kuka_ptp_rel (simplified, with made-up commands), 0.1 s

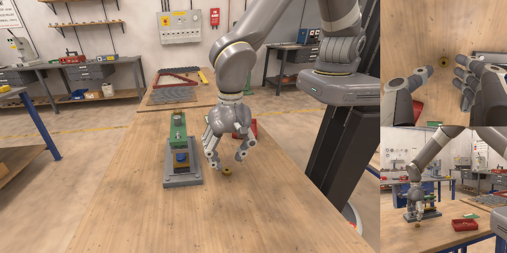R joints -39 42 0 89 -16 57 16, 533 382 923, 0 -1 -100, 99 15 0, 45, tips 0 -35 176, 30 33 178, 0 33 178, -30 33 178. Torso joints 783. Camera 591 803 1261, 10 -87 -48, -99 -8 -7

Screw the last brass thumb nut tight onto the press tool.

PTP_REL {A1 -0.03, A2 0.15, A3 0.01, A4 -0.02, A5 0.02, A6 -0.13, A7 0.09}
GRIP(45.3)
